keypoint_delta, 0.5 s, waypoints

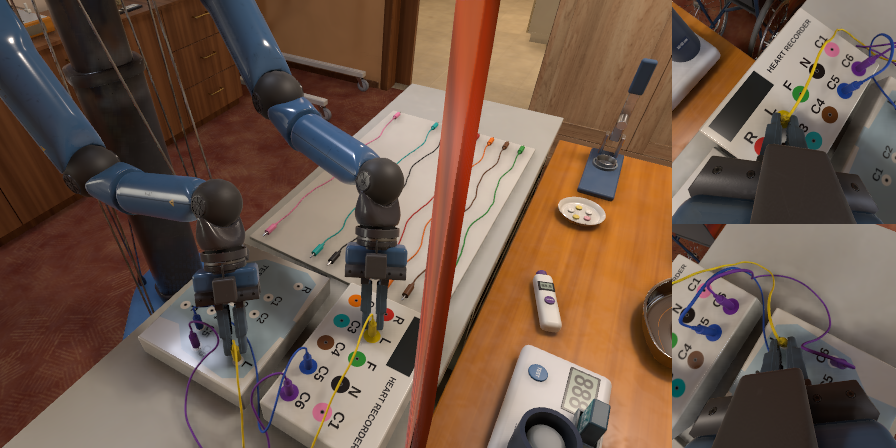R -167 606 406, 9 81 -58, -99 0 -16, 12. L 51 597 444, -5 82 -58, -100 0 10, 12. Base. Camera 677, -1 66 75, 100 1 0

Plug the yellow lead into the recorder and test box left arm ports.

R500522500488502500511502503 L500521499511500501488500503 B500500500
